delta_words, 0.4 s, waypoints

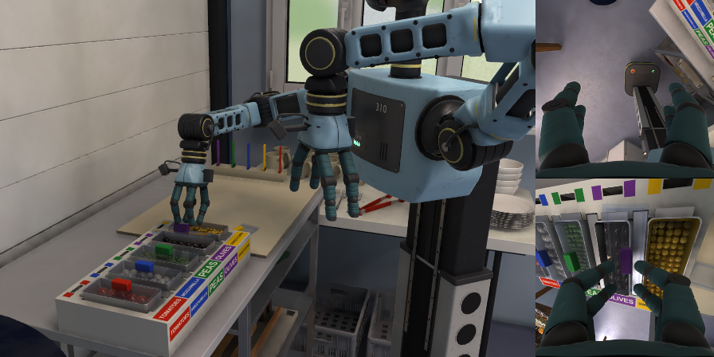R -185 486 1150, -7 95 -30, 33 31 89, 25, tips 18 -20 131, 19 21 132, -19 20 131, -19 -20 131. L 88 281 761, 0 100 0, -36 0 93, 112, tips 19 66 131, 19 -66 131, -19 -66 131, -19 66 131. Base. Camera 619, 0 32 95, 100 -1 0

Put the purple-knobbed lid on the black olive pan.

R down 20 near 6 close 1i500500500m500500500r500501500 L right 0 B500500500
